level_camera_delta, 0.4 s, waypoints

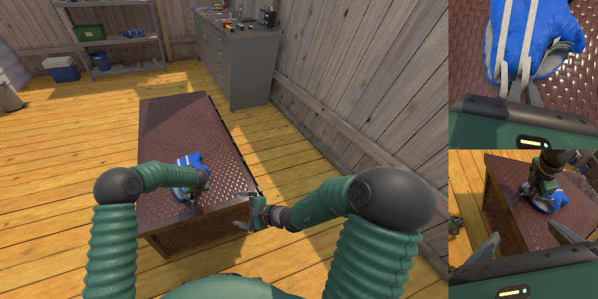R 52 699 338, -62 64 45, -2 -59 81, 110. L -151 791 473, -21 92 33, 96 12 26, 12. Base. Camera 1354, 0 71 70, 100 0 0

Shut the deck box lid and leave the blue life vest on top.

R500500499 L502499500500500500540 B500500500
